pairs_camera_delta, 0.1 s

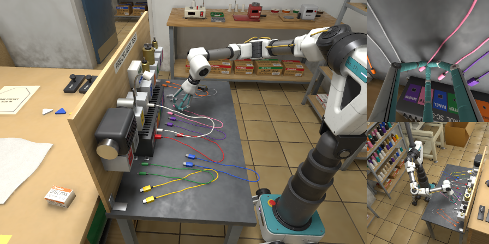R -24 -79 1227, -35 59 73, -44 58 -69, 1, tips 0 -10 199, 3 3 199, -5 4 198. Base. Camera 740, 1 -77 -64

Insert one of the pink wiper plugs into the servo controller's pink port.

position x=+0 y=+0 z=+0 rotation rx=-0.1 ry=+0.0 rz=+0.0 grip=-1 thumb thumb_x=+0 thumb_y=+7 thumb_z=-3 index index_x=-7 index_y=-6 index_z=-4 middle middle_x=+6 middle_y=-5 middle_z=-3
